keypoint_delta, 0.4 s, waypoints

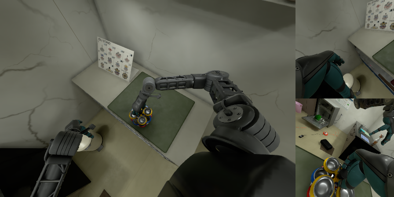R -52 660 237, 0 100 1, -68 1 -74, 36, tips 15 21 125, 23 73 126, 7 72 125, -10 40 66. L -346 566 95, 0 100 0, 76 0 -64, 96, tips 15 12 123, 21 -106 124, 4 -106 125, -13 -107 122. Base. Camera 1673, 0 89 45, 100 0 0

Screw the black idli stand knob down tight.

R500500500453500507547500493t500507500i500495500m500496501r500500499 L500499499499501501499501501 B499500500
